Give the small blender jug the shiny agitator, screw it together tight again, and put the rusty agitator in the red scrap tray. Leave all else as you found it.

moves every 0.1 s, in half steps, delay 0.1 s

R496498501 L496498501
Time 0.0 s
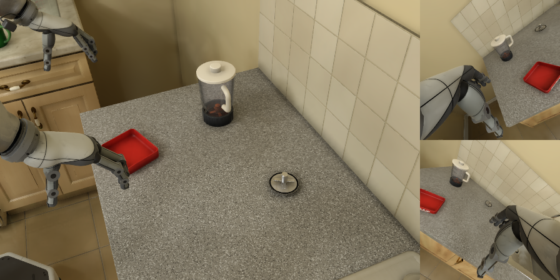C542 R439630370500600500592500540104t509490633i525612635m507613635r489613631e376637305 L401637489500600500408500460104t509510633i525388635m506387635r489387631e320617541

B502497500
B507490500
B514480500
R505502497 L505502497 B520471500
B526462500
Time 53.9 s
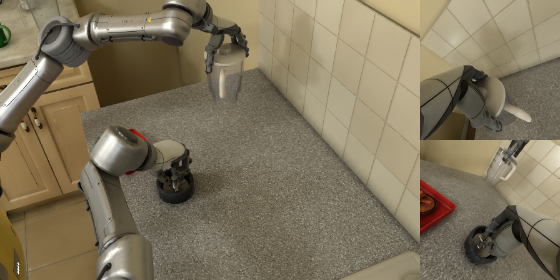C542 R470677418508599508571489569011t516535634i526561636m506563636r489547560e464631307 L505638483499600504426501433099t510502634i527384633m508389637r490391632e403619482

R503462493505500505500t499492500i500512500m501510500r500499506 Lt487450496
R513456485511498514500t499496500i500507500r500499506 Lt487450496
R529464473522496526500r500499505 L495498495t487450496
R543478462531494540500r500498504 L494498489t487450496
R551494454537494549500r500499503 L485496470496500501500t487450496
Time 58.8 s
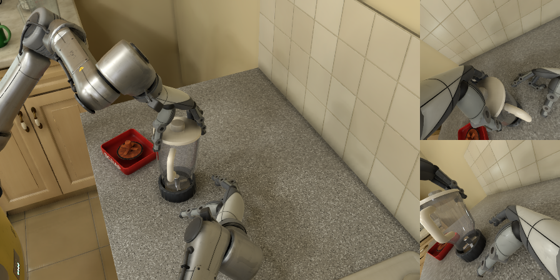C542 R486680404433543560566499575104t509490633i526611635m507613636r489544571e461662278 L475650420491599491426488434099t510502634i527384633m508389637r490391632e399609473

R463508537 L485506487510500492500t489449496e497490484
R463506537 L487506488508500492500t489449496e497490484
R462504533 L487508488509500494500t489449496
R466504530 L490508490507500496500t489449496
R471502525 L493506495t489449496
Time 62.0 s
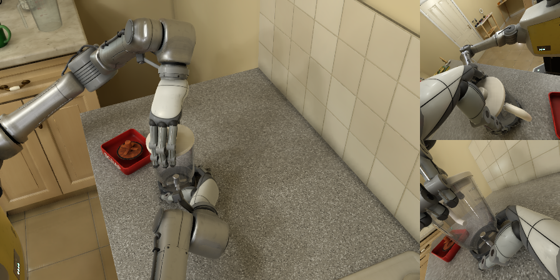C542 R473683418432542560566500575084t510500634i526600636m507600635r489544563e464658284 L470653421503600497523502597099t510502634i526384633m508389637r490391632e413642489

Rt503552492r500501498 Lt489449496
Rt502552492 Lt489449496
Rt502552492r500502499 Lt489449496
Rt501532499i499485501m500484499r500501500 L498498500t489449496
R498498500t500505500i500497500m500497500r500499500 L498494500502500500500t489449496
R502498498t500499500i500501500m500501500 L496490501t488449496
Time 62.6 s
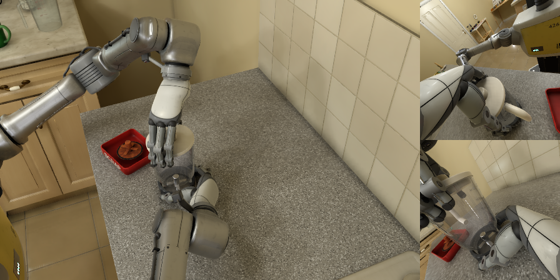C542 R473683418433543560567499575084t510499634i526600636m507600635r489546561e464658284 L470653421502600497528502596099t510502634i526384633m508389637r490391632e415643487

R507498492 L496488501t488449496
R512498487i500501500m500501500 L497488503500498500500t488450496
R517498482t500500501 L496490501500490500500t488449496
R520498479t499496500i500503500m500504500 L494494499500476500500t488449496
R515498484t499495500i500506500m500508500r500499504 L493496497500450500500t488449496
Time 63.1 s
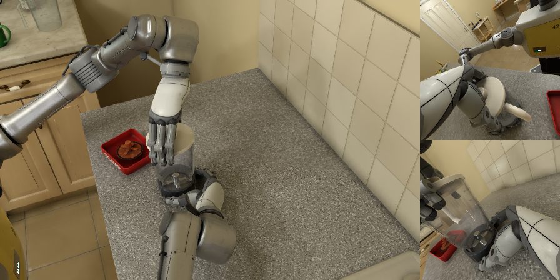C542 R477683414433542560567499575088t510497634i526602636m507602635r489545561e463660283 L470651420502600498523502597099t510502634i526384633m508389637r490391632e415642487

R508498490i500506500r500499506 L493496495500422500500t488449496e449478556
Rm500504500r500499508e500500500 L493494495500402498500t488449496
R498498498r500499506 L492494493500392498500t488449496
Ri499501500r500500504 L494494491500388498500t488449495
Rr500500502 L497496488500388498500t488449495
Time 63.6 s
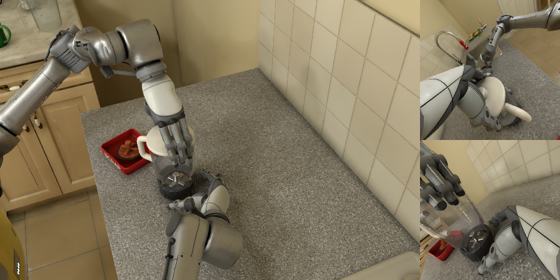C542 R479683412433542560566499575100t509493634i526609636m507609635r489543569e462661281 L469651419502600501444500583099t510502634i526384633m508389637r490391632e401633499

L502496489500388498500t488449495
Rr500500501 L502496491500388498500t488450496
L505494493500388498500t488450495e494426426
R495498503 L507494494502388498500t488450495
R491498506 L507494496502392498500t488450496i497522505
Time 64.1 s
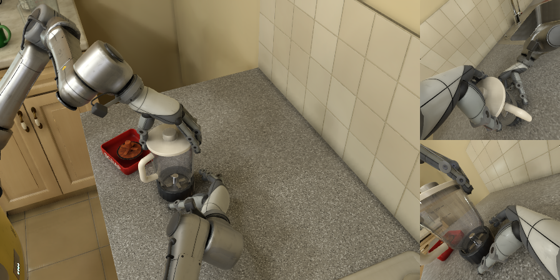C542 R479683412432542560566500575100t509493634i525610636m507609635r489543571e463661281 L470651417500600502400500493098t510501634i526385633m508389637r490391632e392614490

R486498511 L506494499502406498500t488450496
R480498519 L502494502503432497500t488450495e514472421
R478498519 L498494502504458499500t488450495
R484498512 L497494503502480500500t488450495
Lt488450496
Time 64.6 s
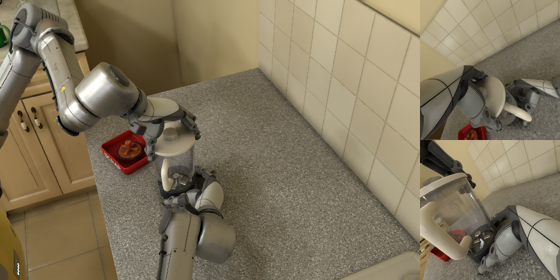C542 R475683416432542560566499575100t509493634i525610636m507609635r489543571e463659283 L472651417499600502425501434098t510501634i527384633m508389637r490391632e395604469

Lt488450496
R498498500 Lt488450495
Lt488450495
R493498506t500502500i500497500m500496500 L498500500t488450495
R485498514t501504500i500496500m500495500 L498508500502500500500t488450495
R483498514i500496500m500495500 L496510501502508500500t488450495
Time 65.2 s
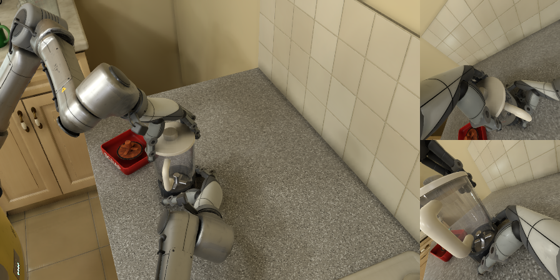C542 R475683416432542560566499575099t509494634i525609636m507609635r489543571e463659283 L472651416499600503425501433098t510501634i527385633m508389637r490391632e396604468

Rt501503499i501496499m500495500 L494504501500522500500t488450495
R493498504t501503500i501496500m500495500 L494502501500546500500t488450495
R495498503t501504500i500496500m500495500 L492502502500574500500t488450495
Rt500499500i500498500m500499500 L489502505498592500500t488450495e487544593
Rt501520501i499491501m500491500r500500499 L489502506498602500500t487450495e488554595
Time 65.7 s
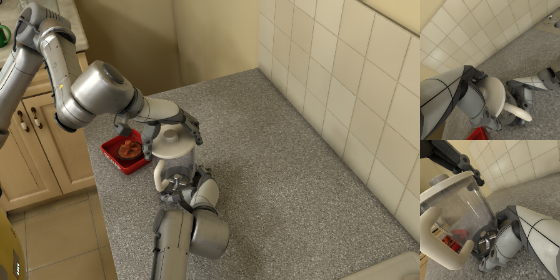C542 R473683418433542560567499575088t510498634i526602635m507602635r489544571e464658284 L471653416500600504408502461098t510501634i527384633m508389637r490391632e395608478

Rt502540498i499482501m500482499r500500497 L489502505500608500500t487450495e496566587
Rt504555492i498474500m499474497 L491502506500608500500t487450495e506574572
Rt504554491m499475496r500500497 L494502510498608502500t487450495e518576555
Rt504554491i498473499m499474496r500500497 L494502510498608502500t487450495e534578536
Rt504554491r500500497 L496502511498608500500t487450495e550576512
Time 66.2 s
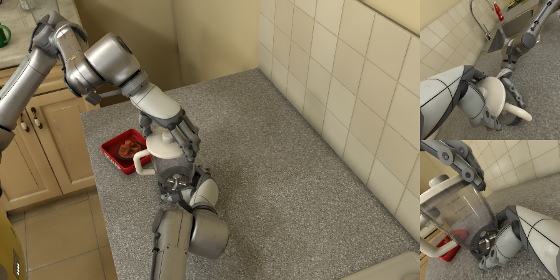C542 R473683418433543560566499575083t510501634i526600636m507600635r489544568e464658284 L469653418503600503416501555098t510501634i526384633m508389637r490391632e394623498

Rt504553491r500500497 L498500511498608502500t487450495e561574487
Rt504553491r500501497 L500500508500604502500t487450495e569558460
Rt504553491r500501497 L499500506500600502500t487450495e569544442
Rt504553491r500501497 L499500506500584502500t487450495
Rt504553491r500501498 L501500504500560502500t487450495
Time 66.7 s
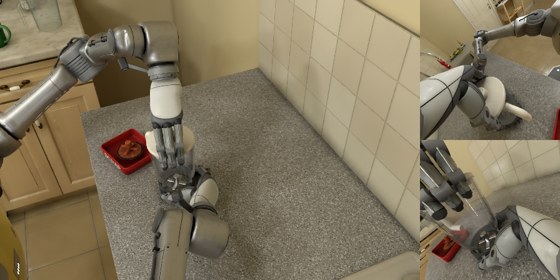C542 R473683418433543560566499575083t510501634i526600636m507601635r489544563e464658284 L469653420504600499498501600098t510501634i526384633m508389637r490391632e409639494

Rt504553491 L498500502500536502500t487450495
Rt504553491r500502499 Lt487450495
Rt503553491 L496500501500504500500t487450495
Rt503553491 Lt487450495
Rt503553491 Lt487450495
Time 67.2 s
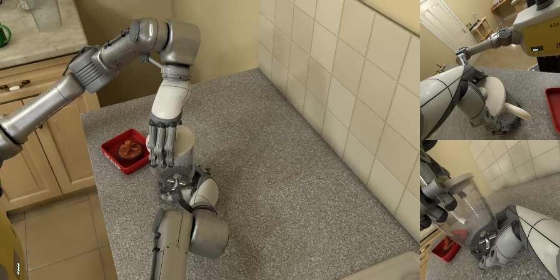C542 R473683418433542560566500575083t510501634i526600636m507601635r489547560e464657284 L470653421502600498528501596098t510501634i526384633m508389637r490391632e415642486

Rt503553491 Lt487450495
Rt503553491 Lt487450495
R498500502t503553491 Lt487450495
Rt503553491 Lt487450495
Rt503553491 Lt487450495
Rt503553491 Lt487450495
Rt503553491 Lt487450495
Rt502541496i499480500m499480498 Lt487450495
R500500502t500514501i500493501m500493500 L496496501t487450495
R502498500t500499500i500501500m500501500 L496490501t487450495
R505498495 L496488499t487450495
R510500488i499501500 L496484499t487450495
R515500482t500501500i500501500m500501500 L496486499500494500500t487450495
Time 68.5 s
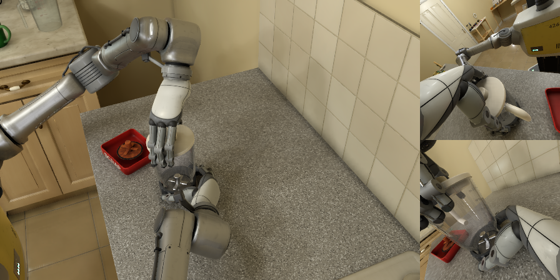C542 R474683417433542560567500575088t510498634i526602636m508602635r489547560e464658284 L470652421502600498528501596098t510501634i527385633m508389637r490391632e415641486

R520498481t500499500i500503500m500503500 L496492499500482500500t487450495e488492513
R517498484t499494500i500507500m500507500r500499503 L494496499500456500500t487450495e471488537
R512498487r500497506 L493496497500430498500t487450495m500522499
Rm499504500r500497507 L491494496500408498500t487450495
Rr500498507 L492494493500394498500t487450495e431450548
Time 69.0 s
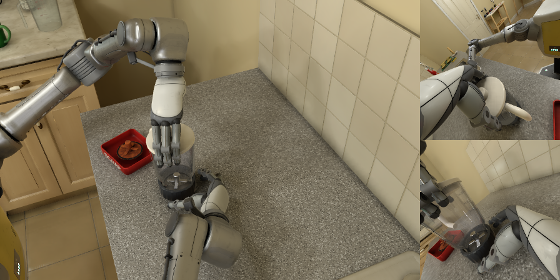C542 R479683413432542560567500575099t509493634i526609636m508608635r489545563e463661282 L470651420503600500497500600098t510501634i527385633m508389637r490391632e409638493

L496496491498388498500t487450495e430434527
Rr500500503 L497496488498388498500t487450495e441426503
Rr500500502 L500496490500388498500t487450495
L502494491499388496500t487450495
L505494493501388496500t487450495
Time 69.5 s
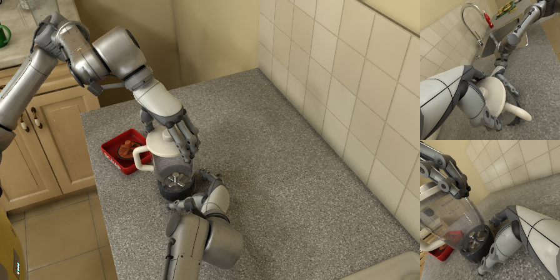C542 R479683413432542560566499575101t509492634i526609636m507609635r489543571e463662281 L469651418501600502413500549098t510501634i527384633m508389636r490391632e393620497

L505496495502388498500t487450495e503434411
R493498504 L505496497502392498500t487450495
R488498511 L506494499502400498500t487450495e516454396
R481498518 L504494501502424498500t487450495
R476498520 L502494502503448497500t487450495
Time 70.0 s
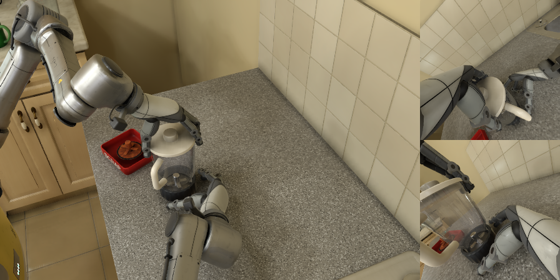C542 R478683413432542560566500575101t509492634i526609636m507609635r489543571e463661282 L471652416499600502412500453098t510501634i527384633m508389636r490390632e393604475

R483498514 L498494502504474499500t487450495
L496494501502492500500t487450495
Lt487450495
Lt487450495
L498496500t487450495
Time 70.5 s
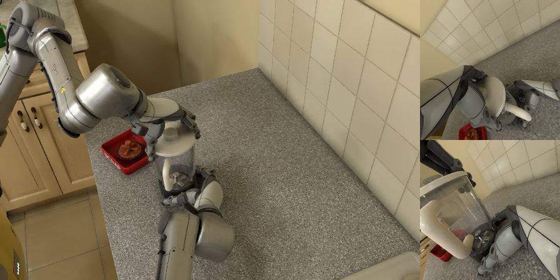C542 R475683416432542560566500575101t509492634i526609636m507609635r489543571e464660283 L472651416499600503426502433098t510501634i527384633m508389636r490390632e395602467

R496498501m500499500 Lt487450495
R489498506t501504500i500496500m500496500 L496504501t487450495
R483498514m500495500 L497512503t487450495
R483496514t501504500i500496500m500495500 L497510503498510500500t487450495
Rt501504500i500496500m500495500 L495504503498526500500t487450495
Rt501504500i500496500m500495500 L492504502500552500500t487450495m501523500e492518555
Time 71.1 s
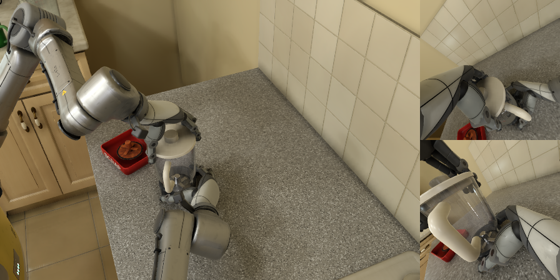C542 R473683418432542560566500575092t510497634i526605636m507604635r489543571e464658284 L472653416499600503424501436098t510501634i527384633m508389636r490390632e395603468

Rt501504500i500501500m500499500 L492502500500576500500t487450495e486530579
Rt500511501i500495501m500494500 L490502502500594500500t486451495e488548595
Rt501532500i499485501m500485499r500501497 L489502505498604500500t486451496e491562600
Rt503550494i498475500m499475497r500500497 L489502506498608500500t486451496e497570591
Rt504553492i498475500m499474496r500500497 L490502508498608500500t486450496e508574574
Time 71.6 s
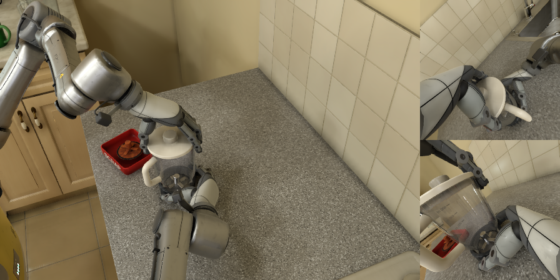C542 R473683418433543560566499575086t510500634i526602636m507602635r489544570e464658284 L470653417501600504400501501097t510501634i527385633m508390637r490391632e391612488

Rt504554491i498475499m499474496r500500497 L492502510498608500500t486449495e522578555
Rt504554491r500500497 L494502510498608500500t487449495e538578533
Rt504554491r500500497 L496502509498608500500t487449495
Rt504554491i499475500r500501497 L498500509498608502500t487449495
Rt504554491r500501497 L500500508500604502500t487449495
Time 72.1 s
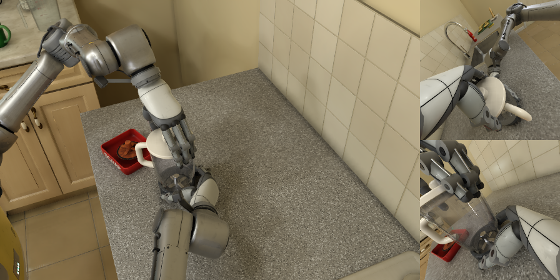C542 R473683418432543560566500575084t510501634i525601636m506601635r489544565e464658284 L469653419504600501447501585098t510502634i527385633m508389637r490391632e398631500

Rt504554491r500501497 L501500506500598500500t487449495
Rt503554491 L499500504498580500500t487449495e555526443
Rt503554491r500501498 L499500504498556502500t487449495
Rt503554491 L498500502500530502500t487449495
Rt503553491r499501499 Lt487449495
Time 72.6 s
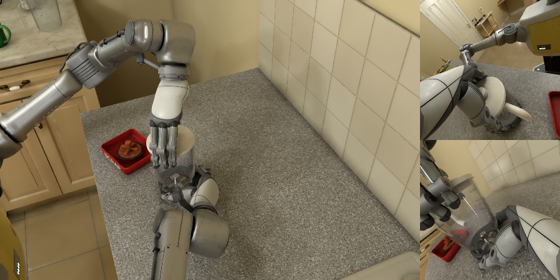C542 R473683418432543560566500575084t510501634i526601636m506601635r489545561e464658284 L470653421503600498523501597098t510502634i527385633m508389637r490391632e413640489

Rt503553491 Lt487449495
Rt503553491 Lt487449495
Rt502548493i499477500m500476497 Lt487449495
R498498500t500522500i499490501m500489500 L496496499t487449495
R500498500t500499500i500501500m500500501 L496492501t487449495
R503498497m500501500 L496488501t487449495
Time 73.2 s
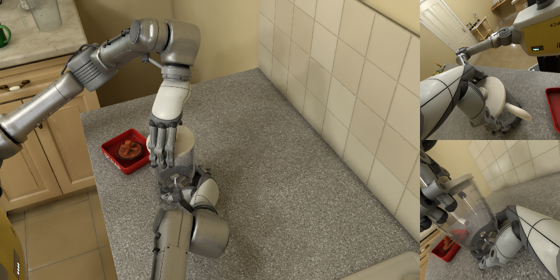C542 R473683418432543560566500575085t510500634i526601636m507601635r488546560e464658284 L470653421502600498527501596098t510502634i527385633m508389637r490391632e414640487

R508498492i500501500 L496486501t487449495
R515500484t500501500i500501500m500501499 L496488501500496500500t487449495
R518500480t500500501i500502500m500502500 L496492499500488500500t487449495
R519498482t499495500i500506500m500506500r500499502e499510496 L493494497500466500500t487449495
R514498487m500507501r501499505 L493496497500438500500t487449495
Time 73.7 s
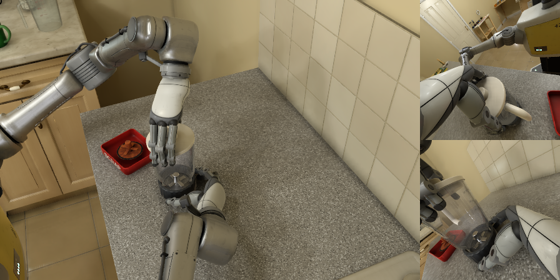C542 R477683414433542560567499575090t510498634i526604636m507604635r488546560e463661282 L470652420502600499520501598098t510502634i527385633m508389637r490391632e413639487

R507496492m500505500r501497507 L491496498500414498500t487449495e439470560
Ri500501500m500502500r501498507 L492494493500398498500t487449495e428450553
Rr500499506 L494494491498390498500t487449495e426436535
L496496491497388497500t487449495
L500496490499388496500t487449495
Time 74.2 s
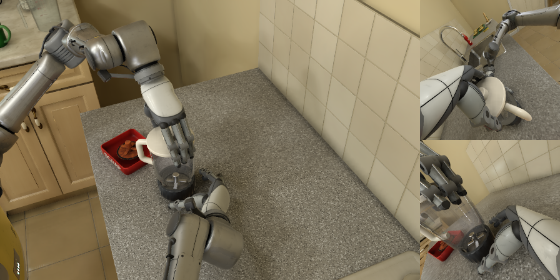C542 R479683413433542560566499575100t509493634i526609636m507609635r489543570e463661281 L469652419502600501437500578098t510502634i527385633m508389637r490391632e398629499

Rr500500501 L502496489500388498500t487449495
L505494493500388498500t487449495
L505494495500388498500t487449495e498430415
R493498504 L505496497502390498500t487449495
R488498509 L506494499503394497500t487449495
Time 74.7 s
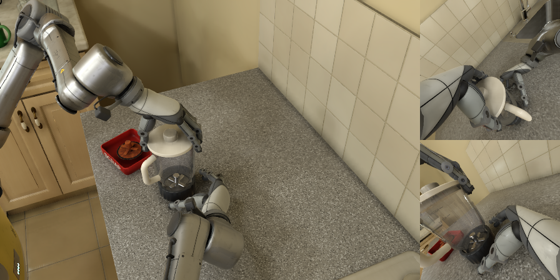C542 R479683413432542560566500575100t509493634i526609636m507609635r489543571e463661282 L471652417500600502401500485098t510502634i527385633m508389637r491391632e390609486

R483498516 L504494501503416497500t487449495e516466404
R478498519 L502494502502442498500t488449496
R479498517 L498494502502468500500t488449496
L498494500502488500500t488449496
L498496500t488449495
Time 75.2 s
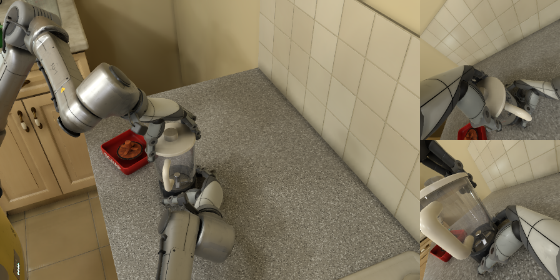C542 R475683416432542560566500575100t509493634i526609636m507609635r489543571e464659283 L472651417499600502425501433099t510502634i527385633m508389637r491391632e393601466

Lt488449496
Lt488449496
Lt488449496
R495498503t500502500i500498500m500497500 L496500501t488449496
R486498511t501504500i500495500m500495500 L494508501500498500500t488449496
R483498514m500495500 L495512503500504500500t488449496
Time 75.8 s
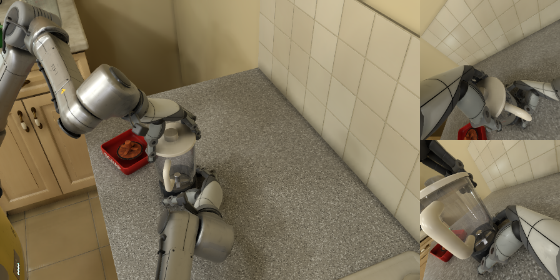C542 R475683416432542560566499575099t509494634i526609636m507609635r489543571e463659283 L472652416499600503425501434099t510502634i527385633m508389637r491391632e393601466

R486498509t501503500i500496500m500495500 L495506503500518500500t488449496
Rt500499500i500496500m500495500 L492502502500540500500t488449496
R497498503i500496500m500495500 L490502500500568500500t488449496e489524572
Rt500501500i500501500m500499500 L490502502500590500500t488449496e487538593
Rt501523501i499491501m500490500r500500499 L489502505500604500500t488449496m500522500e492556602
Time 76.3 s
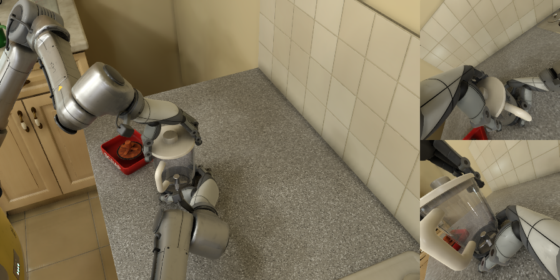C542 R473683418433542560566499575089t510496634i526602636m507602635r489543571e464658284 L471653417500600503410502457099t510502634i527385633m508389637r490391632e391604475

Rt502543498i499481501m500481498r500500497 L489502506498610500500t488449496e497568597
Rt503554493i498475500m500474496 L489502506498612500500t488449496e506574583
Rt503552493r500500497 L492500508498608500500t488449496e519578561
Rt503552492i498475499m499474496r500500497 L494500510498602502500t488449496e533576540
Rt503552492r500500497 L496500509498592502500t488449496e543570519
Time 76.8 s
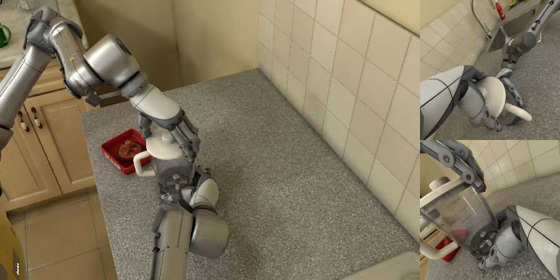C542 R473683418433543560566499575083t510500634i526600636m507600635r489543568e464658284 L469653418503600503415501553099t510502634i527385633m508389637r490391632e391620498

Rt503552492m499473496r500500497 L495500507498580500500t488449496e546558502
Rt503552492r500501497 L497500507500570500500t488449496
Rt503552492r500501497 L497500505500562502500t488449495
Rt503552492m500474496 L497500503500556502500t487449495
Rt503553492r500501498 L497500503500546500500t487449495i499523505m504523499
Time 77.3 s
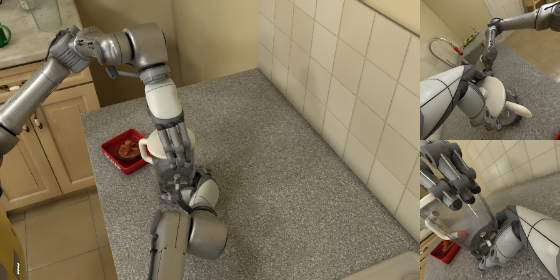C542 R473683418434542563569499573084t510500634i524600636m506599635r489544563e463656284 L469654420503600500468501595099t510501634i524384633m505389637r487392633e401634499

Rt502552492m500476497 L498500500500532500500t487449495m503522499
Rt502552492r500501499 L496500499498520502500t486449495r505509501
Rt502552491m501477497r500502499 Lt486449495
Rt502551491 Lt486449495
Rt501551491 Lt486449495
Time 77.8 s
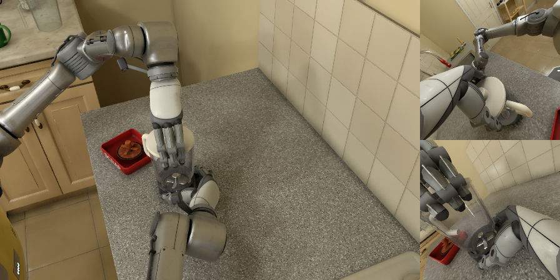C542 R474683417435542563570500572081t510501634i524600636m505598634r489546561e462656283 L469653421503600500487501599098t510502634i525385633m504390637r489392633e405637496

Rt500534498i500483501m501485499 L497502497t492467500i498514504m502514500r502506501
Rt500508501i500496501m500496500r500499500 L497500497t497492501i499503501m501503500r500501500
R493500506t500499500i500501500m499500500 Lt500501500i499500500m500499500r500499500
R495500505m500501500 L498498498i500501500
R498500502i500501500m500501500 L498496498t500499500i500500499m501499499r501499500
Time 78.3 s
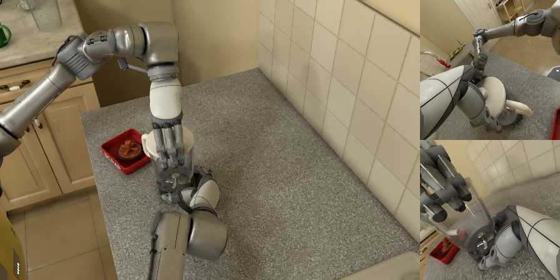C542 R474683417434542562569499573084t510499634i524601636m505598634r489546560e463656283 L469653420503600500489500599102t510504633i525383632m503389636r489390632e406637496

R505498495t500501500m500501500 Lt500499500m501499499r500499499
R513498485t500498500i500503500m500503500 L498492500t500502500i500496497m501496497r500496498
R525496474t499493499i500507500m501510500r500499504 L496482501500500500500t499509499i500492496m501492495r500493496e498486492
R539492463t499492499i501507500m501513501r500497507 L496468499500494498500t498517494i500489493m502488492r500486492
R551488452t499495499i501507499r500497507 L496446499500488498500t498516493i500488492m501488492r500489493
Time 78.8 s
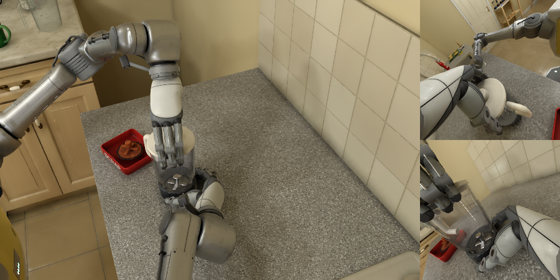C542 R477683414433542561567500575093t510495634i524606636m505603634r489546561e463660282 L469652420502600499491501600104t509508633i525380630m505384633r489386630e406636495

R556488447m501504500r500499506e495516489 L498426500500478500500t499512494i500489491m501489492r500490493
R560488446m501500500r500500504 L497410497500462500500i500494495m501494496r500493495
R554488449r500500503 L495408497500454500500i500498499m501498499r500496498
R541490462i501500500r500500502 L493424497500460498500i500501501m500502501r500499500
R526492478 L496450499500472498500i500502502m500503502r500501501e479462486
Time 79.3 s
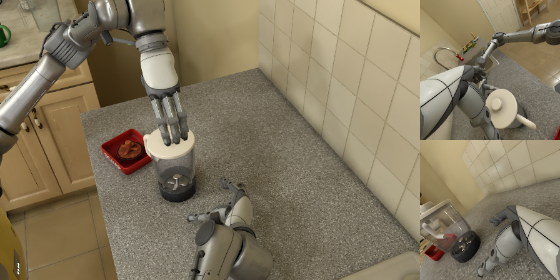C542 R492680400432542560567499575104t509490633i525612635m507613635r489543570e461665278 L469632419502600500465501594104t507525626i525366620m507370624r489371621e401623490

R510496492e505514503 L498476502500486500500i500503502e490480490
Li500503503
Li500503502
Li500503502
Li500503502
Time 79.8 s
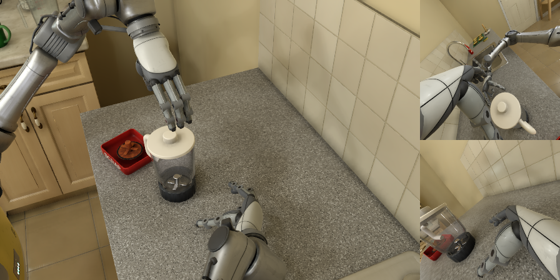C542 R496680397432542560566500575104t509490633i526612635m507612635r489543571e461667278 L469626419502600500453501588104t507525626i525370623m506373626r489371622e398618488

hold
hold
hold
L496498501
hold
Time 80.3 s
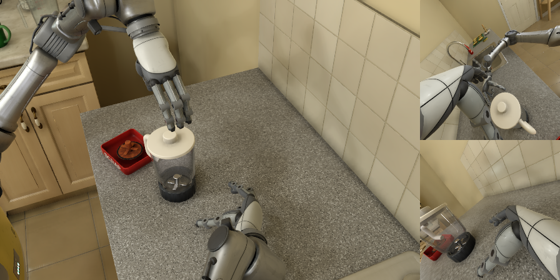C542 R496680397432542560566499575104t509490633i526612635m507612635r489543571e461667278 L469626419503600500453501588104t507525626i525373625m506373626r489371622e398618488

hold
hold
hold
hold
hold
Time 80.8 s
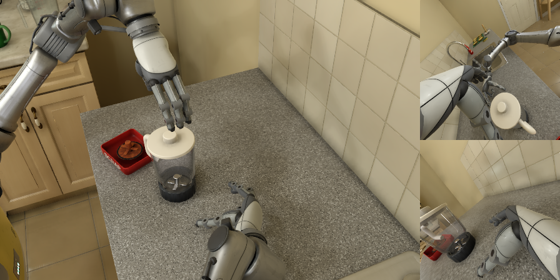C542 R496680397432542560566499575104t509490633i526612635m507612635r489543571e461667278 L469626419503600500453501588104t507525626i525373625m506373626r489371622e398618488

done
